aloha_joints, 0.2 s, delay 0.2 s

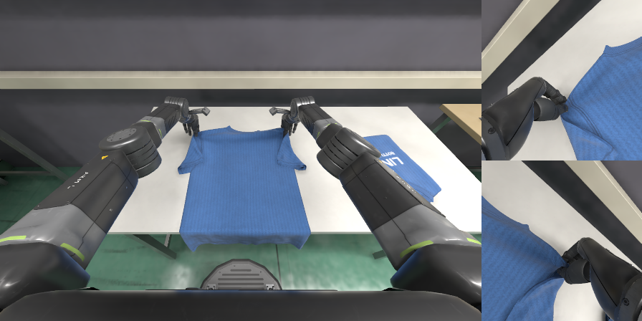R joints 70 6 -61 13 55 -48 9, 695 -209 74, -13 0 -99, 99 -1 -13, 0, tips 12 46 122, 23 51 126, 2 52 128, -12 47 122, -28 49 109. L joints 72 7 -80 12 75 -45 7, 695 219 73, -13 0 -99, -99 1 13, 0, tips 17 -47 124, 23 -56 127, 7 -52 127, -13 -47 122, -27 -49 110. Torso joints 384. Base. Head 0 52. Camera 71 0 669, 61 0 -79, 0 -100 0
[1.262, 0.118, -1.404, 0.212, 1.317, -0.784, 0.121, 0.00, 0.017, -0.047, 0.124, 0.023, -0.056, 0.127, 0.007, -0.052, 0.127, -0.013, -0.047, 0.122, -0.027, -0.049, 0.110, 1.226, 0.099, -1.067, 0.234, 0.965, -0.829, 0.151, 0.00, 0.012, 0.046, 0.122, 0.023, 0.051, 0.126, 0.002, 0.052, 0.128, -0.012, 0.047, 0.122, -0.028, 0.049, 0.109, 0.384, 0.000, 0.000, 0.000, 0.002, 0.906]

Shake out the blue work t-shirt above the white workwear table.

[1.295, 0.238, -1.459, 0.458, 1.265, -0.847, 0.285, 0.00, 0.021, -0.087, 0.099, 0.018, -0.027, 0.113, 0.005, -0.038, 0.119, -0.013, -0.047, 0.122, -0.028, -0.050, 0.110, 1.218, 0.202, -1.098, 0.468, 0.928, -0.932, 0.279, 0.00, 0.021, 0.082, 0.099, 0.018, 0.025, 0.112, 0.005, 0.035, 0.118, -0.012, 0.047, 0.122, -0.028, 0.049, 0.109, 0.361, 0.000, 0.000, 0.000, 0.002, 0.905]
